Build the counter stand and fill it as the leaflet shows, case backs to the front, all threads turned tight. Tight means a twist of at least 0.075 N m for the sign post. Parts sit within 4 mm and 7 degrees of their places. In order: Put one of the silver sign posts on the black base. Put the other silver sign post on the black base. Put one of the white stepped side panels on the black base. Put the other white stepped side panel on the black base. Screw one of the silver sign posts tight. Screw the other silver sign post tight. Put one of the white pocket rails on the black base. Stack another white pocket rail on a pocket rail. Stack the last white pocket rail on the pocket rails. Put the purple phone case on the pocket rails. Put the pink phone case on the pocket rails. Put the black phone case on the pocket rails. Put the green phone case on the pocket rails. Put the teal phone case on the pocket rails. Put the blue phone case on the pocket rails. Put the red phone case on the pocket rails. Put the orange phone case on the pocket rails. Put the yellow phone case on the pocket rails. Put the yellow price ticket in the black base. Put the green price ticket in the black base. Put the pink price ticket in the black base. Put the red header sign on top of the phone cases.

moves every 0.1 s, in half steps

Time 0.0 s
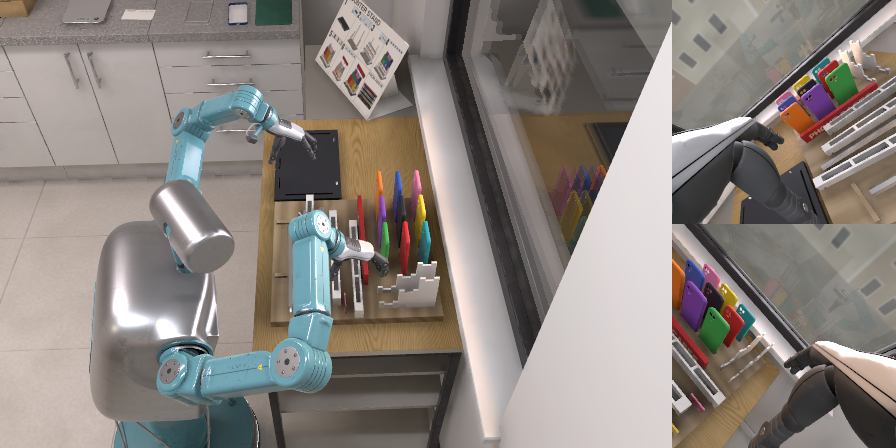C549 R505797474500600500598500519096t515488623i521606624m504606625e477772399 L463803579500600500402500481096t515512623i521394624m504394625e390798606

hold
B497503500
B491511500
B482523499
B474533499
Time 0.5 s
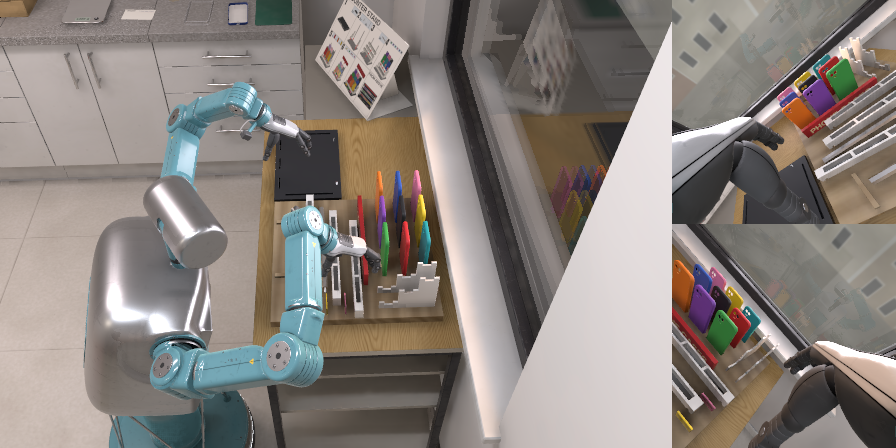C549 R499797479500600500598500518096t515488623i521606624m504606625e472772403 L457803584500600500402500482096t515512623i521394624m504394625e386798610

B468541499
B464545499
B463547499
B464545499
B467541499
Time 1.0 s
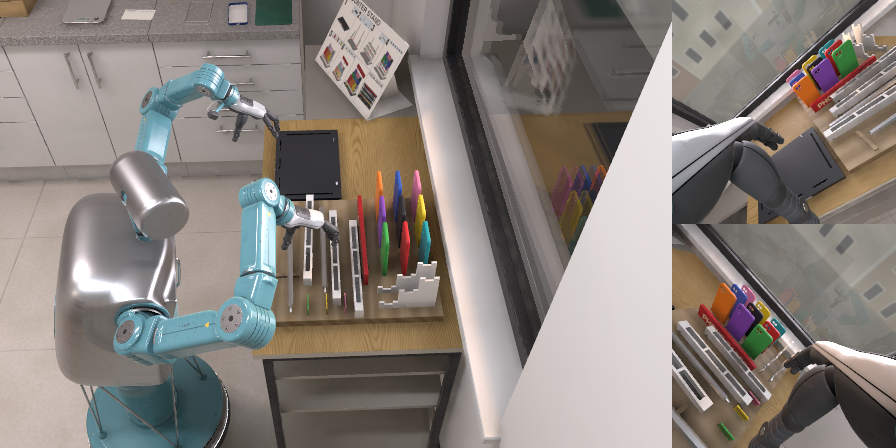C549 R475797499500600500598500518096t515488623i521606624m504606625e449772423 L434803605500600500402500482096t515512623i521394624m504394625e363798630

B472535499
B480526500
B489514500
hold
hold
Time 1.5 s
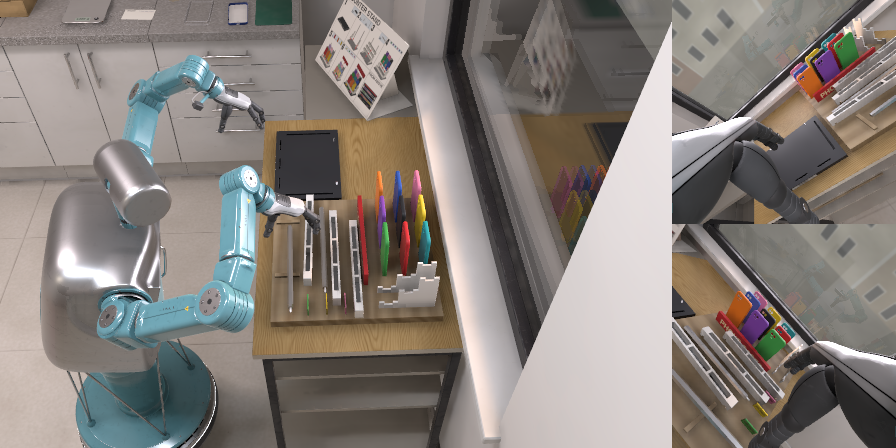C549 R466797507500600500598500518096t515488623i521606624m504606625e437772433 L425803613500600500402500482096t515512623i521394624m504394625e352798640

hold
hold
hold
hold
L519516489501502502500t500499500i500501500m500502500
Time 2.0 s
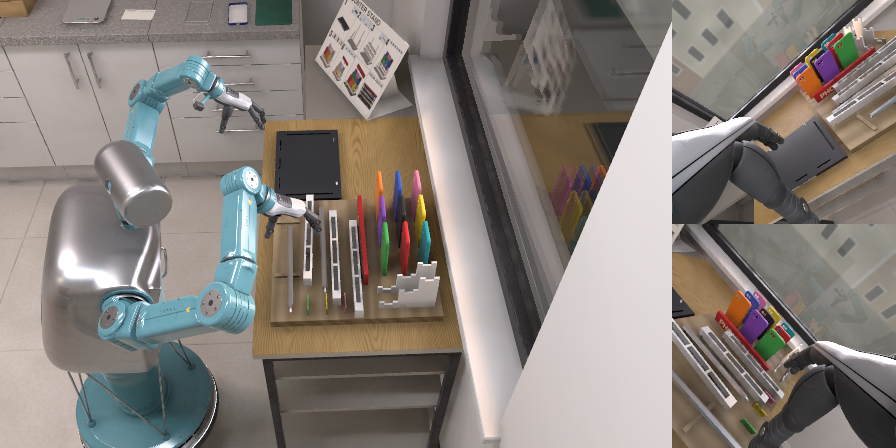C549 R466797507500600500598500518096t515488623i521606624m504606625e437772432 L425803612500600500402500482096t515512623i521394624m504394625e352798640

L538536479503504505500t500493501i500507501m500507500
L557554466504504507500t500489501i500512501m500512500
L567562460504506507500t500485501i500514501m500512500
L571566458507506508500t500487500i500512500m500512500
L573566459507506508500t500495500i500501500m500502500
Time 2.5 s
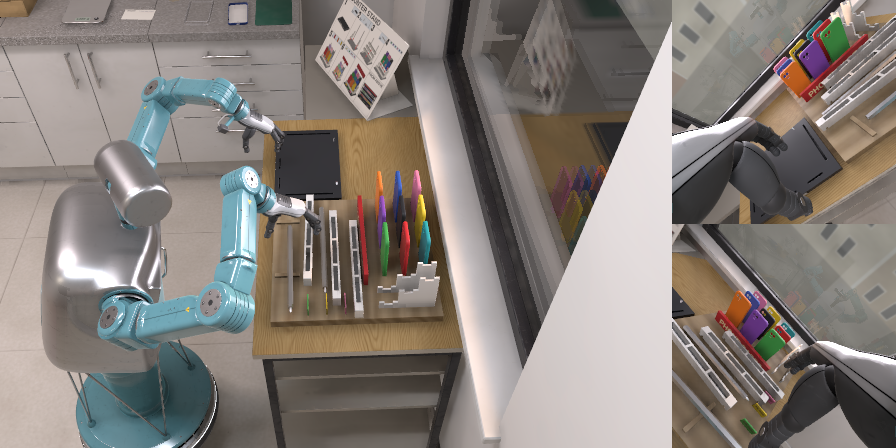C549 R466797507500600500598500518096t515488623i521606624m504606625e437772432 L441818603493600505401494487069t515495624i521412626m504410625e363795639

L572566457506506506500t500491500i500506500m500504500
L572568457504506507500t500496500i500502500e571490476
L572568457505506509500i500504500m500505500e574490473
L573566459507506508500t500499500m500501500
L572566460506506506500t500488500i500508500m500504500
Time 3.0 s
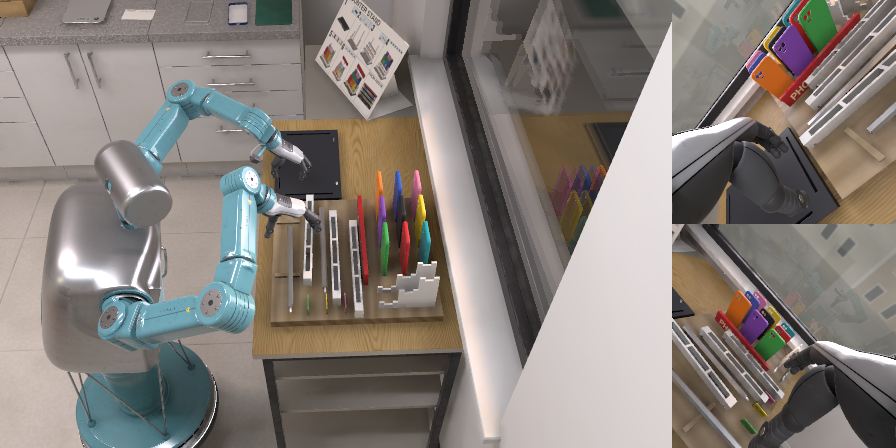C549 R466797507500600500598500518096t515488623i521606624m504606625e437772432 L460835593485598510401486491061t515490624i521415626m504413625e383793632

L567562460504506507500t499500500i500501500m500502500
L553550468503506505500t500496500i500503500m500503500
L540534478504504503500t500506500i500497500m500501500
L519518489
L507506496
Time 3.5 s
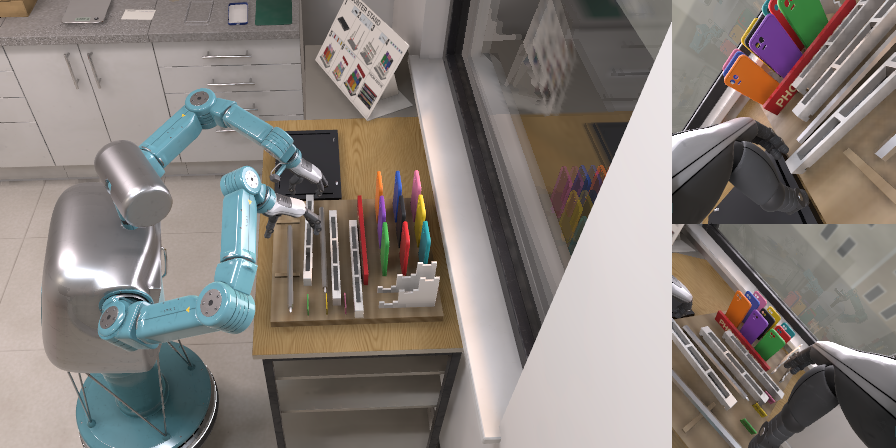C549 R466797507500600500598500518096t515488623i521606624m504606625e437772432 L470845587482597513402483494059t515489625i521416626m504416625e397795624

hold
hold
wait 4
L502502499
L502514499500502500500
L499528498
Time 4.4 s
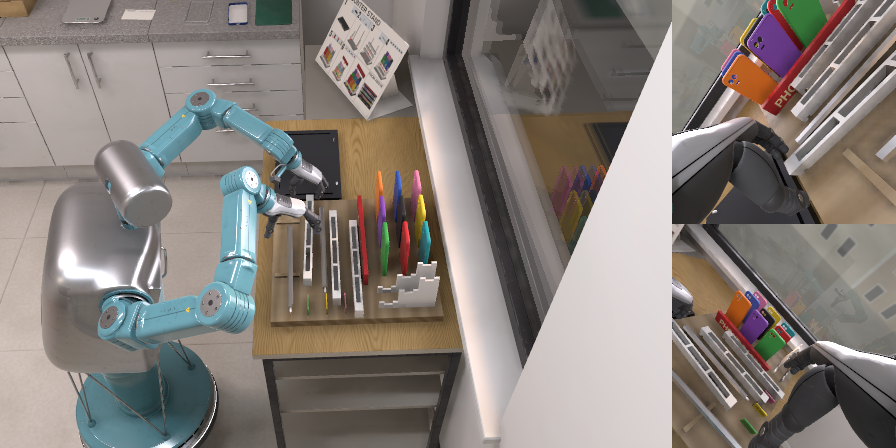C549 R466797507500600500598500518096t515488623i521606624m504606625e437772432 L471847587482598513402483495060t515490625i521416626m504416625e397796624

L498536501
L498534501
L488522500e492504507
L478506498e487498510
L472498499e482496512
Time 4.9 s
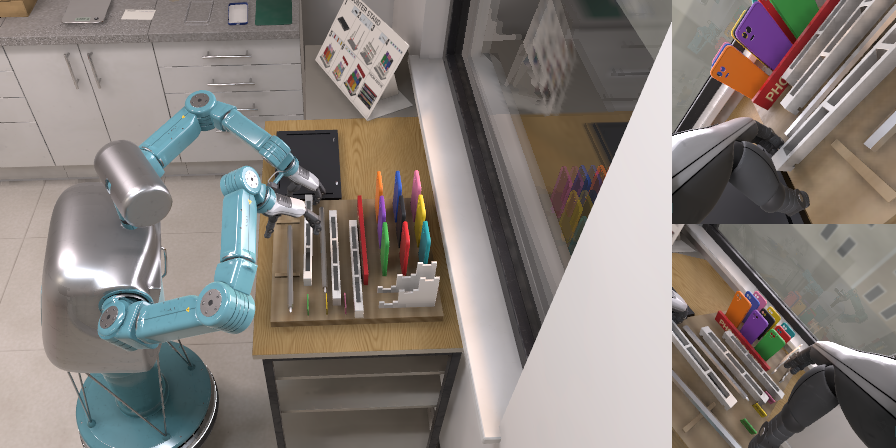C549 R466797507500600500598500518096t515488623i521606624m504606625e437772432 L468852587483598513402483495060t515490625i521416626m504415625e396798626

L472498499
L484490500
L497482499
L506476499
L506478499
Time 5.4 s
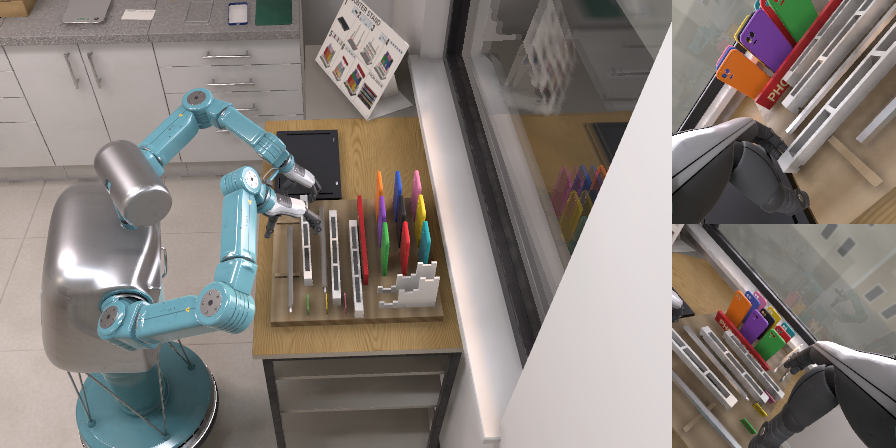C549 R466797507500600500598500518096t515488623i521606624m504606625e437772432 L465849586482598513402483495060t515490625i521415626m504416625e394797627

L504486500
L503494501
hold
hold
hold
L510494494498500497500t500494500i500505500m500506500
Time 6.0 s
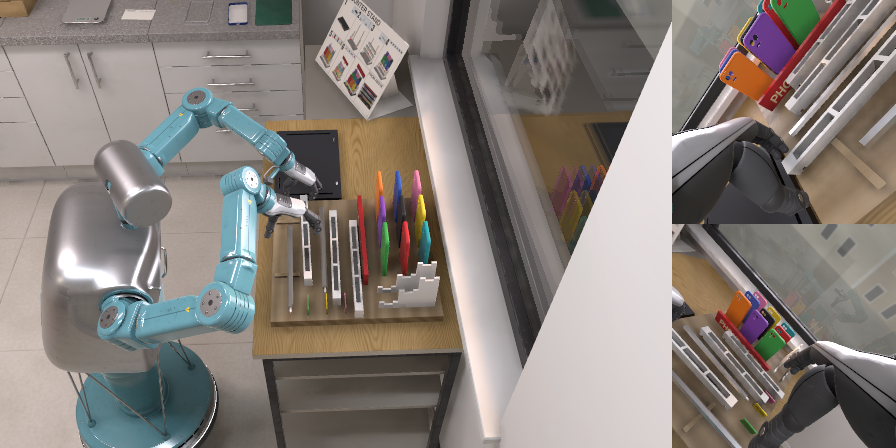C549 R466797507500600500598500518096t515488623i521606624m504606625e437772432 L466847587483598513402483495060t515490625i521416626m504416625e394796626

L522488490494500494500t500489500i500510500m500511500
L529488486492500490500t500488500i500511500m500512500
L532492484491500489500t500489500i500512500m500512500
L538496481490500487500t500501500i500502500m500501500
L542502481490500487500t500492498i500507498m500503499
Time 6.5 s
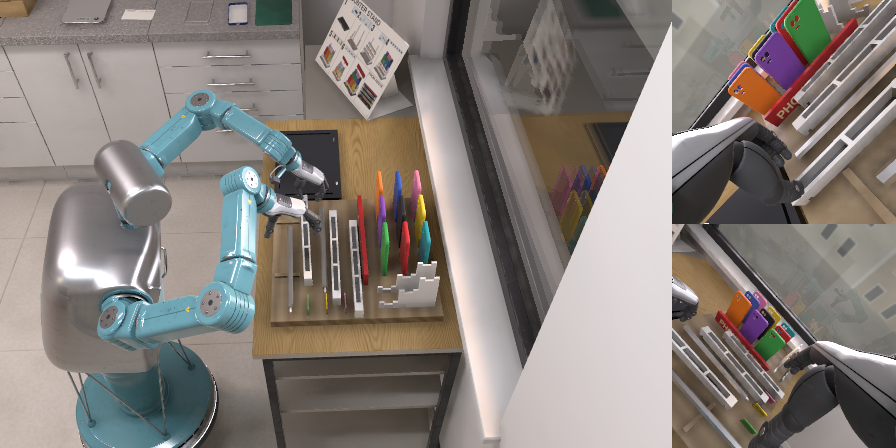C549 R466797507500600500598500518096t515488623i521606624m504606625e437772432 L475845582492599506400492496035t515479625i521429626m504429625e397797625

L538508481490498487500t500499500i500504500m500503500
L531510485491498489500t500496500i500505500m500505500e511502491
L524512489493500492500t500498500e505506497
L520512491496500493500t501489498i500507498m500504499e507508496
Lt500499500i500501500m500501500
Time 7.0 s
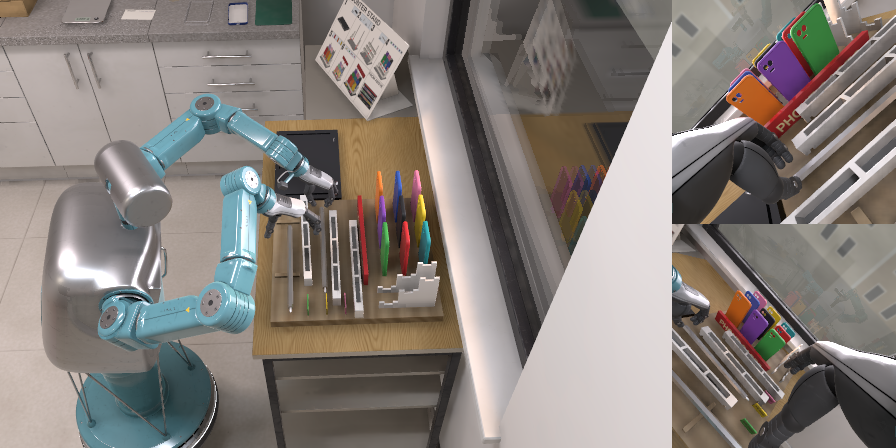C549 R466797507500600500598500518096t515488623i521606624m504606625e437772432 L482848579500600501400500495019t516470623i521437624m504435625e400799623

L503502498499500498500t500496499i500503499m500502499
Lt499504501i500497501m500499500
L500500500
hold
hold
hold
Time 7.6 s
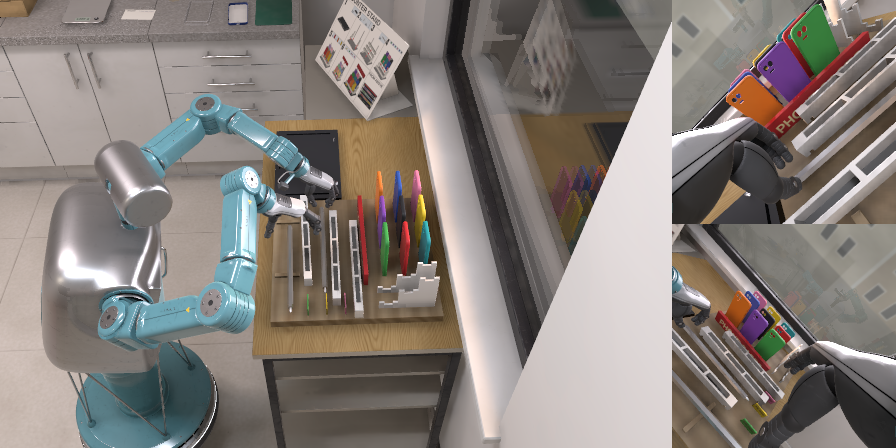C549 R466797507500600500598500518096t515488623i521606624m504606625e437772432 L483848579500600500400500495023t515473624i521434625m504434625e400799623

L501510502
L499518503
L499524503
L501524502
L500524500
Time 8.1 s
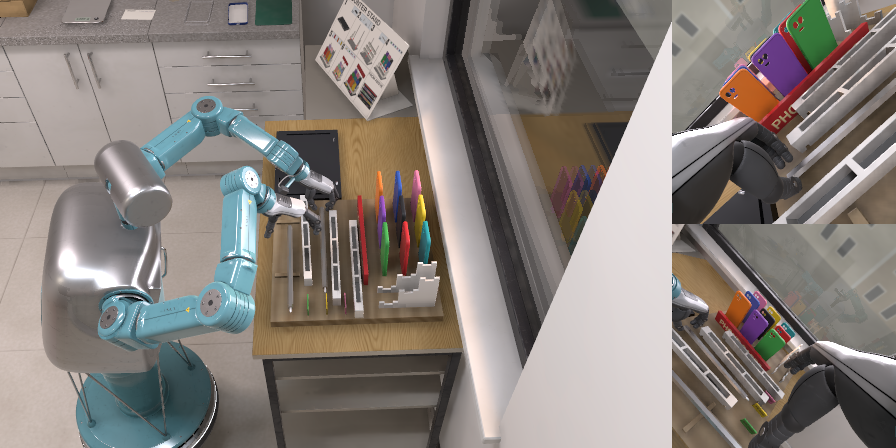C549 R466797507500600500598500518096t515488623i521606624m504606625e437772432 L483853579500600500400500495023t515473624i521434625m504434625e400801623

L500522500
L500514500
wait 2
L500500500
hold
Lt500494500i500505500m500504501
hold
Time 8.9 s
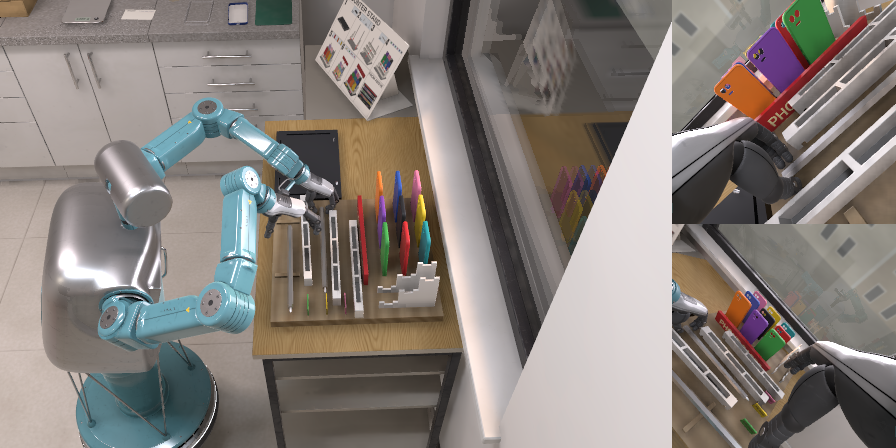C549 R466797507500600500598500518096t515488623i521606624m504606625e437772432 L483855579500600500400500495022t515472624i521435625m504435625e400803623

Li500505500m500505500
Lt500495500i500505500m500506500
Lt500496500i500505500m500506500
Lt500501500i500502500m500505500
Lt500497499i500502499m500501499
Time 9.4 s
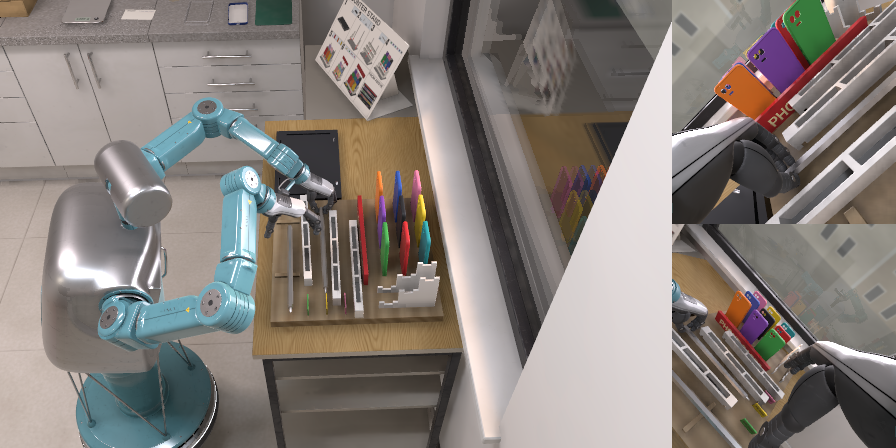C549 R466797507500600500598500518096t515488623i521606624m504606625e437772432 L483855579500600500400500495011t515467625i521442626m504442626e400803623

Lt501493498i500503499
hold
Lt500493498i500504499m500502499
hold
hold
hold
